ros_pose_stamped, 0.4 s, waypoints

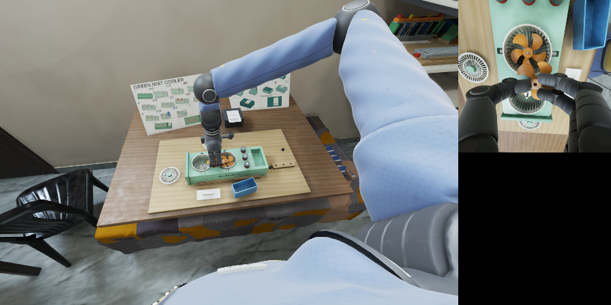R 634 -120 934, 2 -1 -100, -98 18 -3, 8, tips 0 -17 159, 15 14 160, -15 15 160. Base. Head -18 50. Camera 131 -29 1585, 61 -19 -77, -30 -95 0
pose: {position: {x: 0.6345, y: -0.1197, z: 0.9345}, orientation: {x: -0.639, y: 0.769, z: -0.012, w: 0.006}}
gripper: {position: 0.0085}
thumb: {thumb_x: 0.0000, thumb_y: -0.0166, thumb_z: 0.1588}
index: {index_x: 0.0152, index_y: 0.0140, index_z: 0.1598}
middle: {middle_x: -0.0152, middle_y: 0.0147, middle_z: 0.1597}
base: {forward: 0.0000, left: 0.0000, turn_left: 0.000}
head: {pan: -0.307, tilt: 0.867}

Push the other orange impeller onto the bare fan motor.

pose: {position: {x: 0.6620, y: -0.0635, z: 0.9267}, orientation: {x: -0.639, y: 0.769, z: -0.004, w: 0.001}}
gripper: {position: 0.0000}
thumb: {thumb_x: 0.0000, thumb_y: -0.0137, thumb_z: 0.1570}
index: {index_x: 0.0152, index_y: 0.0121, index_z: 0.1589}
middle: {middle_x: -0.0152, middle_y: 0.0117, middle_z: 0.1587}
base: {forward: 0.0000, left: 0.0001, turn_left: 0.000}
head: {pan: -0.309, tilt: 0.867}
